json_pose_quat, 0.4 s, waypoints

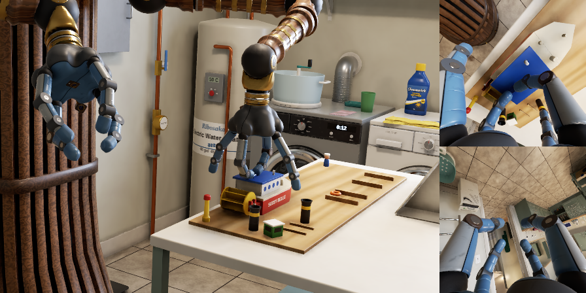R 566 -543 278, 63 -39 -67, 74 3 68, 56, tips 0 -38 179, 38 0 179, 0 38 179, -38 0 179. L 558 60 91, 1 2 -100, 2 100 2, 12, tips 0 16 164, 116 0 177, 0 -15 163, -117 0 177. Base. Camera 1259 -1305 498, -49 84 -22, 86 52 6
{"right": {"position": [0.566, -0.543, 0.278], "rotation": [0.390, 0.686, 0.603, 0.117], "gripper": 0.056, "thumb": [0.000, -0.038, 0.179], "index": [0.038, 0.000, 0.179], "middle": [0.000, 0.038, 0.179], "ring": [-0.038, 0.000, 0.179]}, "left": {"position": [0.558, 0.060, 0.091], "rotation": [0.004, 0.011, 1.000, 0.011], "gripper": 0.012, "thumb": [0.000, 0.016, 0.164], "index": [0.116, 0.000, 0.177], "middle": [0.000, -0.015, 0.163], "ring": [-0.117, 0.000, 0.177]}, "base": [0.000, 0.000, 0.000]}

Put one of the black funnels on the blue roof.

{"right": {"position": [0.566, -0.544, 0.278], "ring": [-0.037, 0.000, 0.179]}, "left": {"gripper": 0.022, "thumb": [0.000, 0.021, 0.163], "index": [0.144, 0.000, 0.160], "middle": [0.000, -0.021, 0.163], "ring": [-0.143, 0.000, 0.159]}}
